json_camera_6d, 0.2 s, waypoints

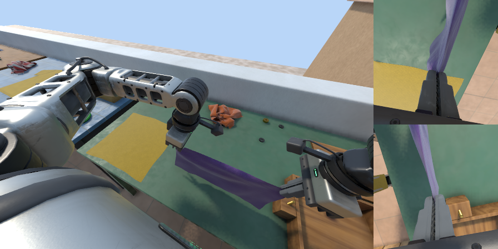R 257 171 320, -16 63 76, 45 -64 62, 2. L -23 72 417, -15 62 77, -45 65 -61, 2. Base. Head 28 46. Camera 549, 0 -69 -72
{"right": {"position": [0.257, 0.171, 0.320], "rotation": [-0.879, -0.441, 0.179, 0.449, -0.643, 0.620], "gripper": 0.002}, "left": {"position": [-0.023, 0.072, 0.417], "rotation": [0.882, 0.435, -0.179, -0.446, 0.651, -0.614], "gripper": 0.002}, "base": [0.000, 0.000, 0.000], "head": [0.487, 0.804]}

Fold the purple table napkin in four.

{"right": {"position": [0.269, 0.168, 0.326], "rotation": [-0.883, -0.434, 0.176, 0.441, -0.643, 0.627], "gripper": 0.003}, "left": {"position": [-0.012, 0.069, 0.421], "rotation": [0.884, 0.434, -0.175, -0.441, 0.644, -0.626], "gripper": 0.004}, "base": [0.000, 0.000, 0.000], "head": [0.486, 0.804]}
